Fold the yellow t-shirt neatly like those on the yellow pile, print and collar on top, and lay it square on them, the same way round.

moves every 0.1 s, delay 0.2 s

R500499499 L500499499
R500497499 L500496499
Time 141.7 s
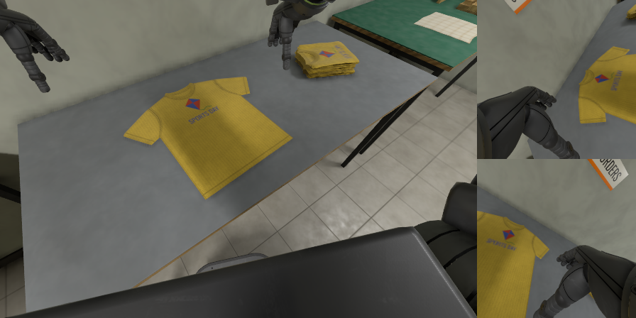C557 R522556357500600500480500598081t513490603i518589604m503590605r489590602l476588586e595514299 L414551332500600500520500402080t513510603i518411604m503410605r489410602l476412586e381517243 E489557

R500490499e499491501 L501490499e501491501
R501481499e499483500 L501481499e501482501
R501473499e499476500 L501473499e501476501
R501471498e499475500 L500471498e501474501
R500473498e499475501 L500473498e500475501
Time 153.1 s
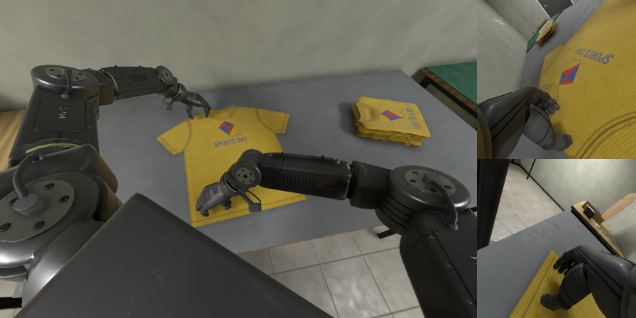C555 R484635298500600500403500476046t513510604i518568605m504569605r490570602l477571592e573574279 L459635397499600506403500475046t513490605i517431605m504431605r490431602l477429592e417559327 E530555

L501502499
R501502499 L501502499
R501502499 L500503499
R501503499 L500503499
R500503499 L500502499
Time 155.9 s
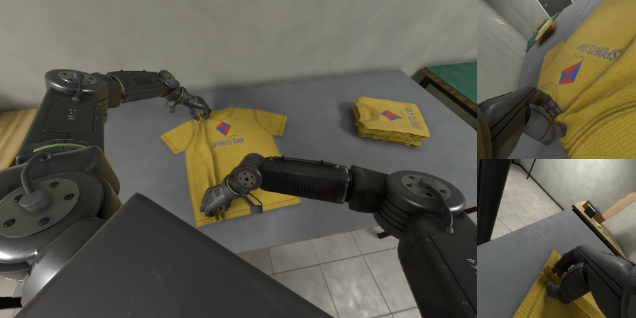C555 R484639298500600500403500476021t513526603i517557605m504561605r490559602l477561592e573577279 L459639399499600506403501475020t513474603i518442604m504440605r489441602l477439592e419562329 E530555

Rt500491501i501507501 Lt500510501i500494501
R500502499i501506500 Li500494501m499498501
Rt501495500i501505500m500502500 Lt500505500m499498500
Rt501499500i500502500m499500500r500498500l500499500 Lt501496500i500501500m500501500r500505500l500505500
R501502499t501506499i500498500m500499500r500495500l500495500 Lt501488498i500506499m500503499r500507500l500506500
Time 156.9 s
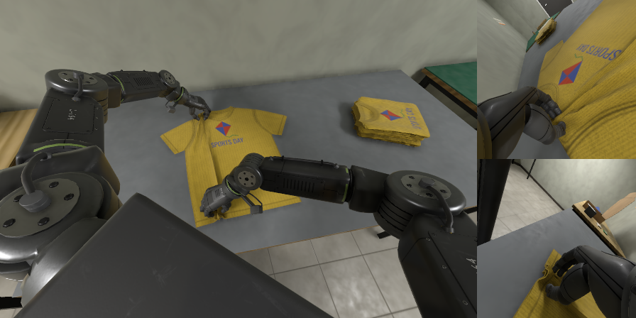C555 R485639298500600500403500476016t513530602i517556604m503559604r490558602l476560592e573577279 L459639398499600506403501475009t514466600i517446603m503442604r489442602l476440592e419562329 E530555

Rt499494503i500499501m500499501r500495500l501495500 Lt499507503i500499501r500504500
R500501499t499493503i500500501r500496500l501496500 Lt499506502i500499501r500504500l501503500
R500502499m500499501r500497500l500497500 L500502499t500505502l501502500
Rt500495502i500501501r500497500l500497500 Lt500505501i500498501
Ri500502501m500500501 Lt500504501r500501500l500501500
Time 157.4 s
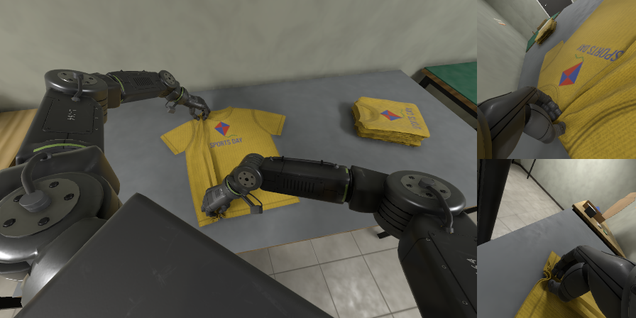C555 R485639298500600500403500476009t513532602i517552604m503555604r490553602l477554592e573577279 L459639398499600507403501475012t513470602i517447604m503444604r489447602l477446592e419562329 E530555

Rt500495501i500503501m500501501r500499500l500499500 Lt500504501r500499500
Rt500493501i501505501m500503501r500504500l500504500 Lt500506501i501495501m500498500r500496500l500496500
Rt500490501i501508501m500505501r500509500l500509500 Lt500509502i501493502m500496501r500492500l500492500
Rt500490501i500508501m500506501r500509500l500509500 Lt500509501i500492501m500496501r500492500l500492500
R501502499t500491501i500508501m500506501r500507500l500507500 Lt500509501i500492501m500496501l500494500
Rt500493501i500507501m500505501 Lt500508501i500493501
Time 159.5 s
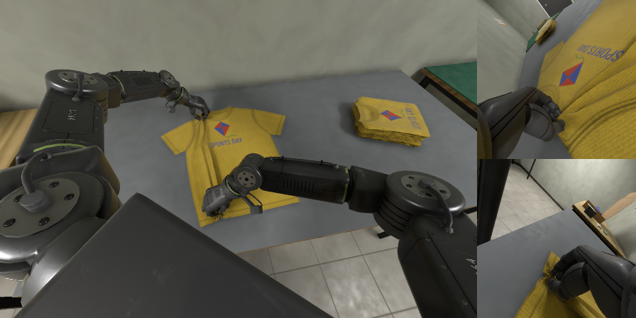C555 R484639298500600500403500476005t513534602i518550604m504553604r489550602l476551592e573577279 L459639399499600506403501475006t514466602i517449604m503447605r489450602l477449592e419562329 E530555

Rt500490502r500506500l500507500 Lt499509502m500497501r500494500l500494500
Rt500490502i500506502m500503501l501505500 Lt500508501i500495501m500497500
Rt500491502i500505502m500503502 L500502499t500508501i501495501
R501502499t500491502i500505502 Lt500507501i501495501m500498500
Rt500492501m500503501 Lt500506501i501495501m500499500
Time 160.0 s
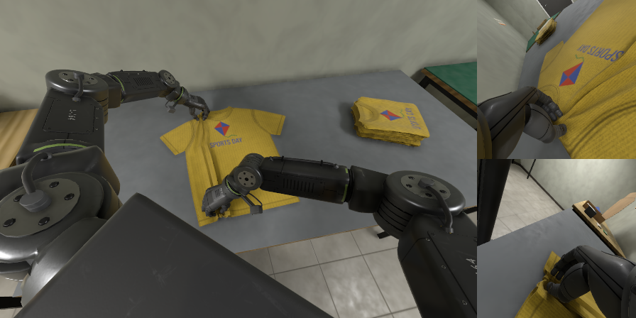C555 R484639298500600500403500476013t513528603i517553604m504554604r489555602l476557592e573577279 L459639399499600507403501475014t512473604i517448605m503445605r489445602l477443592e419562329 E530555

Rt500498500i500501500m500500501r500499500l500498500 Lt500499500i500499500r500504500l500504500
R500502499m500499500 Lt501491498i500504499m500502499r500506500l500506500
Rt500501500i500499500m500499500r500497500 Lt502484496i499508498m500504499
Rt501508498i500496499m500498499r500494500l500494500 Lt502480493i499510497m500506498
R501502499t501514496i500493498m500497498
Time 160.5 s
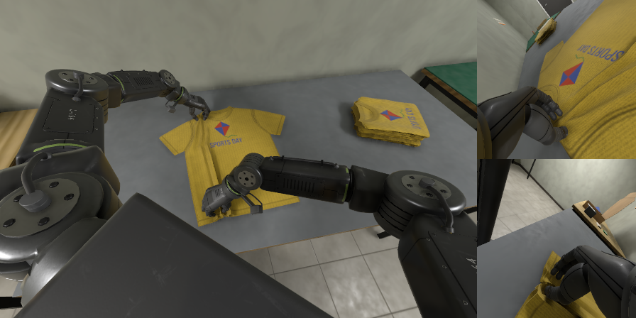C555 R485638298500600500403500476020t513522604i517554605m504555605r489555602l477556592e573577279 L459639399499600506403501475018t512475604i518446605m503444605r489447602l476446592e419562329 E530555

Rt502517495i500491497m500496498 Lt501494498i500505499m500502500r500502500l500501500
Rt502520492i500489496m500495498 Lt501492497i500506499m500502500
Rt502518492i500490497m500495499r500499500l500499500 L499502498l500502500
R500501499t502515493r500498500l500499500 Lt500494498i500505499r500502500
R500502499t501512495i499491498r500498500l500498500 Lt500497499i500504499l501502500
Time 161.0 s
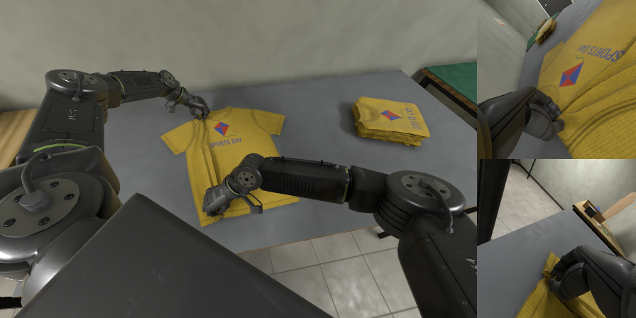C555 R485639298500600500403500476002t513535601i517548603m504551603r489549602l477551592e573577279 L459639399499600506403501475003t514465602i517451604m503448604r489451603l476449592e419562329 E530555

Rt501509497i499493498m500498500r500497500l500497500 Lt500499500i500502499m500501500
Rt500505499i499495499m500499501r500497500 Lt500501501i500501500m500500501r500502499
Rt500504499i500496499l500498500 Lt500497499i500503499m500501500
Rt500502500i500497500r500498500l500498500 Lt501492497i500506498m500502499
Rt501506498i500495499m500499500r500498500 Lt502484493i500510497m500504498l500501500
Rt501507498 Lt502480491i500512496m501506498
Rt501515494i499491497m500496499l500499500 Lt504472483i499518492m501508496
R501502499t502519491i499488495m500495498 Lt504470481i499519491m501509496r500501500
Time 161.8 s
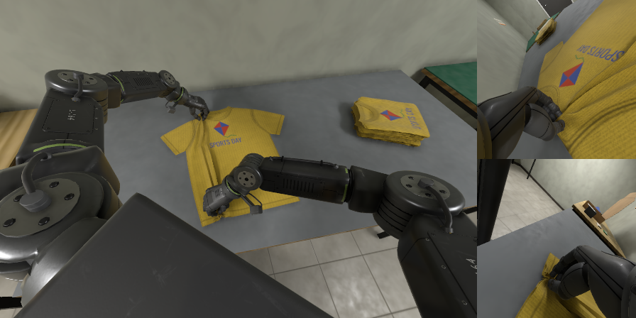C555 R484639298500600500403500476001t513534603i518547605m503548604r489545603l477546592e573577279 L459639399499600507403501475002t514465602i517451604m503450604r489453602l477452592e419562329 E530555

Rt504529483i499483491m500492496r500499500 L500503499t504469480i498520491m500509496r500502500l500501500
Rt505532480i499480490m501491496l500499500
Rt505533479i499479490 Lt504469480i499521490m500509496r500502500l500502500
Rr500499500 L500502499t504468479i499522490m501510496
Rt505533478i498478489m500491495r500498500l500499500 Lr500502500
Ri498477489m500490495l500498500 Lt505468479
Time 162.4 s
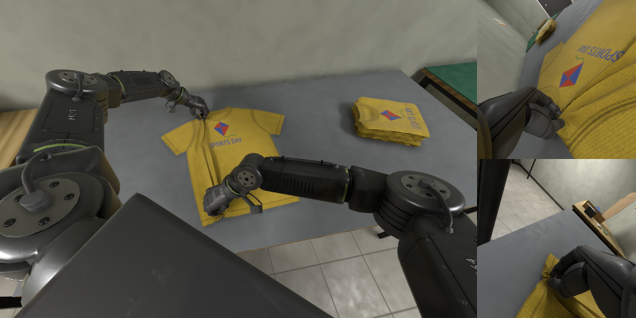C555 R484639298500600500403500476000t514535603i518547605m504546604r489543602l477545592e573577279 L459639399499600506403501475000t514464602i517451605m503452604r489455602l477454592e419562329 E530555

Li500523489m500510495l500501500
Lr500502500
Rt505534477i498477488m499490495r500499500
hold
Rm499490495l500499500
Rt505535477m501490495r500499499
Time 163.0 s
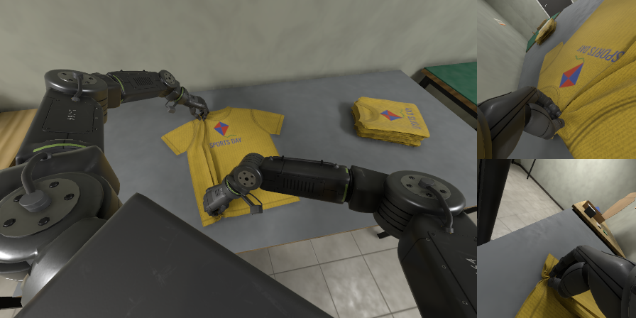C555 R484638298500600500403500476000t514535603i518546605m504545604r489541603l476543592e573577279 L459639399499600506403501475000t514464602i517451605m504452604r489457603l477455592e419562329 E530555

Ri498476488
Rr500499500
hold
hold
R501502499 L500501499
R502500499e501506497 L500500500
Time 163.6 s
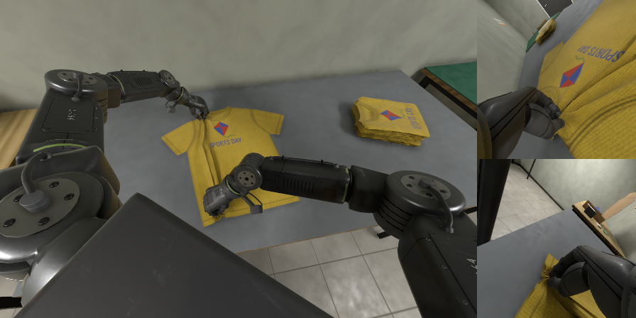C555 R484638298500600500403500476000t514535603i518546606m505544604r489540602l476542592e573577279 L459639399499600506403501475000t514464602i517451605m504452604r489457603l477455592e419562329 E530555

R503497499e502508496 L502497500
R505493500500499500500e505507495 L503493500501500501500t505467478e499501500
R507489500e506505496 L505489500
R508487500r500499500e507503496 L506486500m500511495
R509486500e508502496 L508484501i499524488
R510485500l501499500e508501496 L510484501l500501500
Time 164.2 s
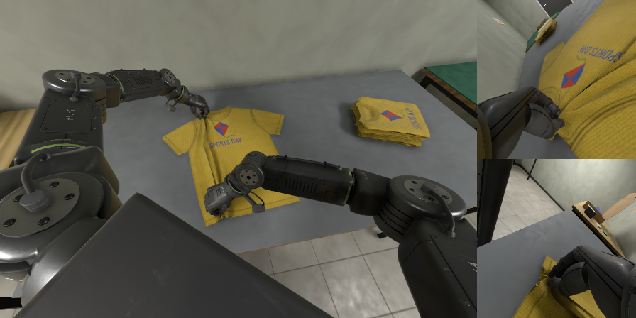C555 R486637298500600500403500475000t514536603i518547606m505544604r489540603l476542592e574579277 L460637398498600507403500475000t514463602i517451605m504452604r489457603l477455592e418562328 E530555

R511485501e509499496 L511484501
R512486502 L512484502500500501500
R512485502 L512485502
R513485502 L513485502
R513486501 L513486502
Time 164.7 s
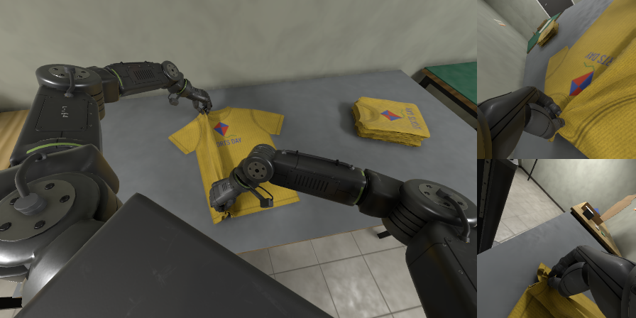C555 R490631299500600500403500475000t514536603i518547606m505544604r489539603l477541592e578579275 L464631400498600507403500475000t514464602i518451605m504452605r489457603l477456592e419559328 E530555

R512488501 L512487502
R510491500 L510490501
R507494500 L507492500
R504496500
R502498499
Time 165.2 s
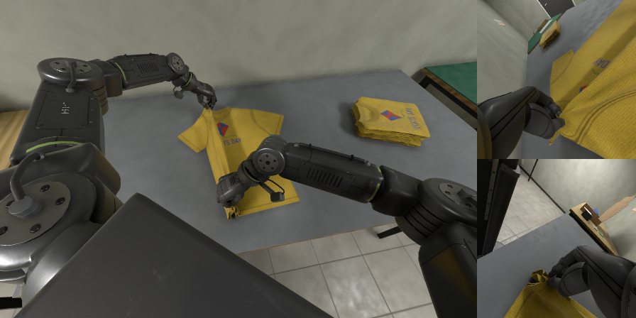C555 R495625300500600500403500475000t514536603i518547606m505544604r489539603l477541592e582576274 L469626401497600507403499475000t514464602i518451605m504452605r489457603l477456592e421557330 E530555

hold
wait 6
R501499499 L502498499
R503498499 L503497499
R505496500 L505495499
R507494500 L507493500
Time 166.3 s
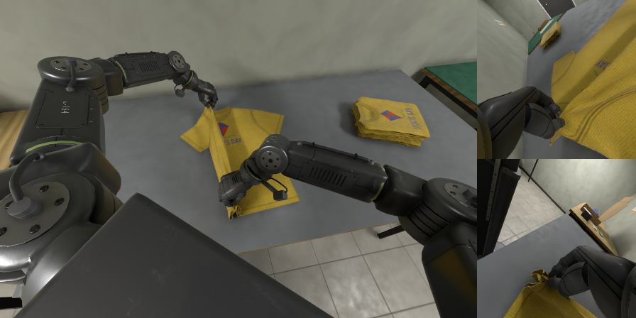C555 R496625300500600500403500475000t514536603i518547606m505544604r489539603l477541592e583576274 L470625401498600507403499475000t514464602i518451605m504452605r489457603l477456592e421556330 E530555

R509491501 L509491501
R511489501 L512488501
R514487502 L514486502
R517485502 L517484502
R518484503 L518483503
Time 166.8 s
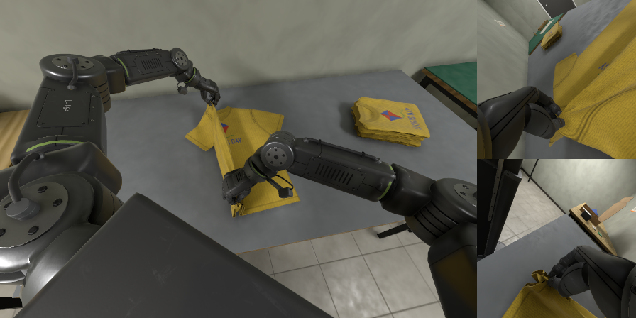C555 R499622301500600500403500475000t514536603i518547606m505544604r489539603l477541592e585574273 L473622402497600507403499475000t514464602i518451605m504452605r489457603l477456592e422556331 E530555

R518483503 L519482503
R519483503 L519482503
R519483502 L519482503
R519483503 L518482503
R518483502 L519482503
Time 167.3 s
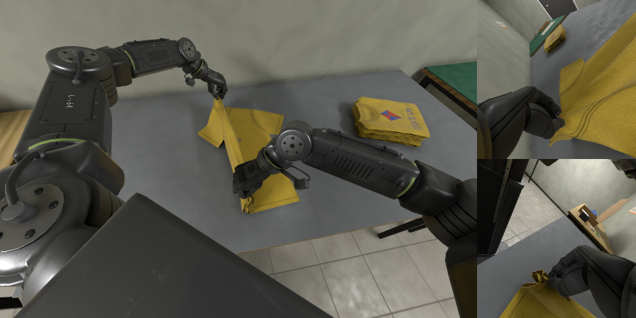C555 R506616303500600500403500475000t514536603i518547606m505544604r489539603l477541592e590571271 L480616404497600507403499475000t514464602i518451605m504452605r489457603l477456592e426553333 E530555

R519483503e511488495 L518482503e516492506
R518483503 L519482503e518491506
R519483503 L519482503
R519483502e510485495 L519482503
R519483503e510481495 L519482503
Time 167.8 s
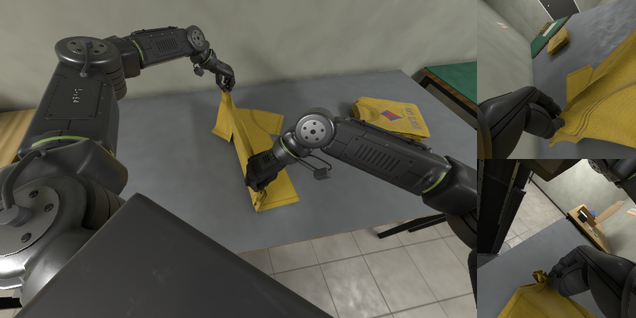C555 R514608304500600500403500475000t514536603i518547606m505544604r489539603l477541592e595567269 L488609406498600507403499475000t514464602i518451605m504452605r489457603l477456592e432550335 E530555

R518483503e510480495 L518482503500500499500
R518483503e509483495 L519482502
R518484503e509484494 L518483502
R517485502e508485494 L517484502
R515487501e506485495 L515486502
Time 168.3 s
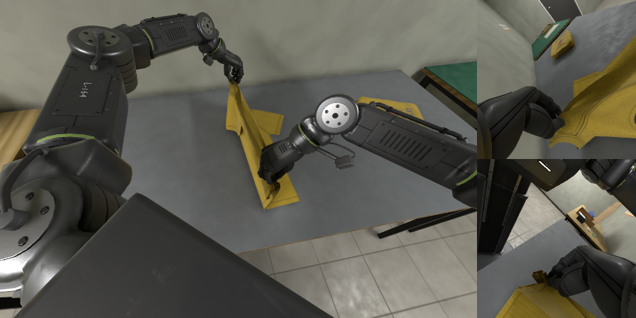C555 R521601306500600500403500475000t514536603i518547606m505544604r489539603l477541592e599560266 L495601408498600507403500475000t514464602i518451605m504452605r489457603l477456592e438547337 E530555

R512489501e505487496 L512488501
R509491501e504486497 L509490500
R507493500e503488498 L506493500
Re502490499 L504494500
R503497499
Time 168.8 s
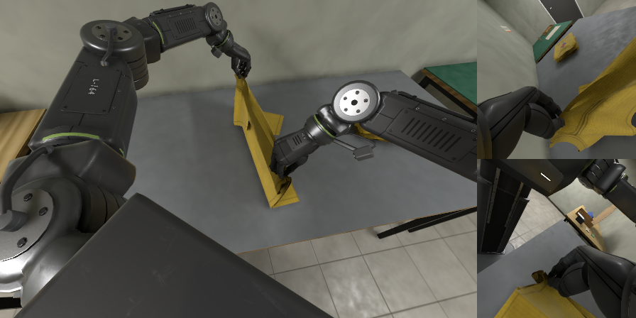C555 R527597308500600500403500475000t514536603i518547606m505544604r489539603l477541592e602554264 L501597409498600507403500475000t514464602i518451605m504452605r489457603l477456592e444545338 E530555

L502498498
hold
hold
R500499498501500500500
hold
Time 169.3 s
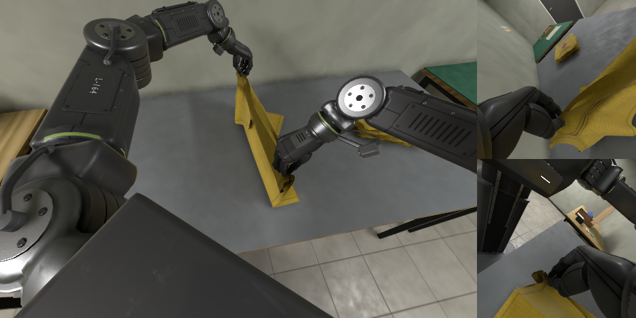C555 R528596308500600500403500475000t514536603i518547606m505544604r489539603l477541592e602551264 L503596410498600507403500475000t514464602i518451605m504452605r489457603l477456592e445545338 E530555

hold
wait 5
R500501499 L500500498
R500502499 L500502498
R500505498 L499504498
R500508498 L499507498
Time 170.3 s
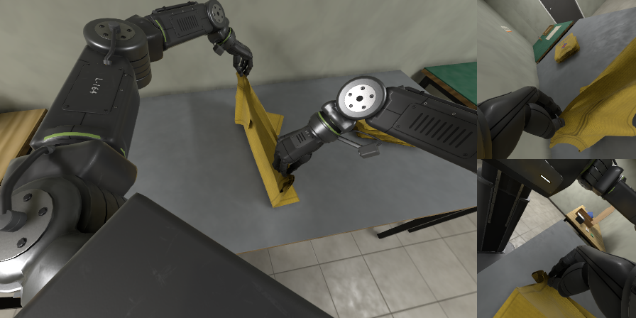C555 R528596308500600501403500475000t514536603i518547606m505544604r489539603l477541592e602551264 L503596410498600507403500475000t514464602i518451605m504452605r489457603l477456592e445545338 E530555

R499512497 L498511498
R498514497 L497514498
R496515497 L495515497
R494515497e497505503 L493514497
R492513496 L492512497
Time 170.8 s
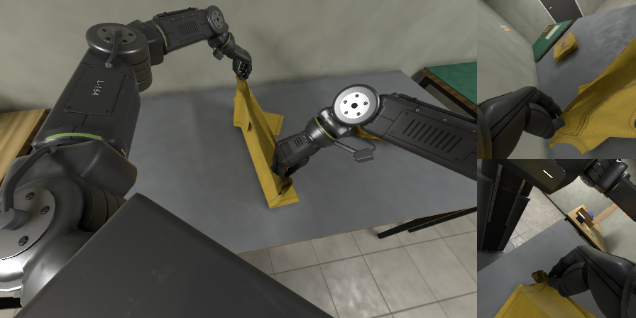C555 R528600308500600500403500475000t514536603i518547606m505544604r489539603l477541592e602554264 L502600410498600507403500475000t514464602i518451605m504452605r489457603l477456592e445547338 E530555

R490509496 L490509496
R487506495 L487505495
R484504494 L484504494
R482504493500501500500 L481503494
R479503493 L479502493
